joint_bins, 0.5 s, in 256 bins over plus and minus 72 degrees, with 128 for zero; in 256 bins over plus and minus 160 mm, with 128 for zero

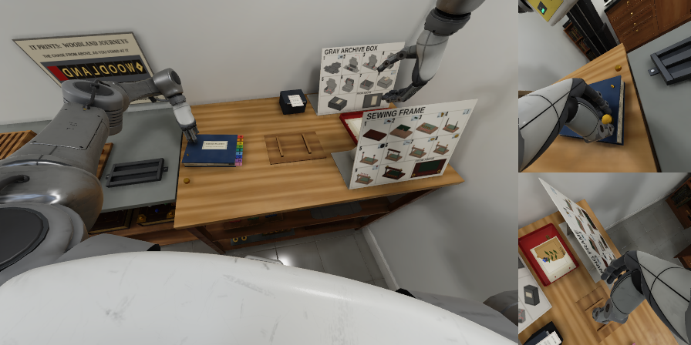R joints 110 69 -106 86 -69 77 -9, 666 -275 1235, 54 36 -76, -53 -55 -64, 60, tips 12 13 134, 25 88 135, 7 89 136, -11 89 131. L joints 67 50 -96 32 -47 97 27, 627 407 932, 1 -1 -100, 77 63 0, 19, tips 16 -33 134, 25 -67 135, 6 -68 135, -11 -45 62. Torso joints 827. Base. Head 9 57. Camera 125 10 1512, 53 9 -84, 16 -99 0

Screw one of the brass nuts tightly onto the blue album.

128 128 128 128 128 128 128 146 128 128 128 128 128 128 128 128 128 128 128 128 137 121 116 131 105 135 81 0 130 110 121 127 138 124 128 137 125 128 127 127 128 128 128 128 128 128
